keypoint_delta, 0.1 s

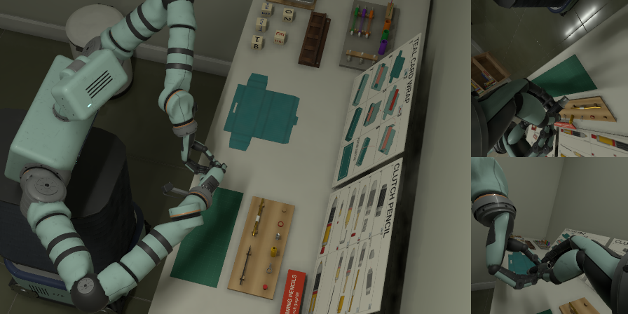R -25 1606 979, -2 69 73, 75 -47 46, 10, tips 13 25 105, 18 49 106, 4 46 106. L -30 1626 1000, 83 42 -37, 56 -64 52, 10, tips 11 -26 105, 17 -48 105, 4 -48 106. Base. Camera 1777, 2 84 54, 100 -2 0

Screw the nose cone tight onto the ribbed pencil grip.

R500500500497502497504498502t499499500i500501500m500502500 L500500500495506495505494505t503479492i499512495m500508497 B500500500
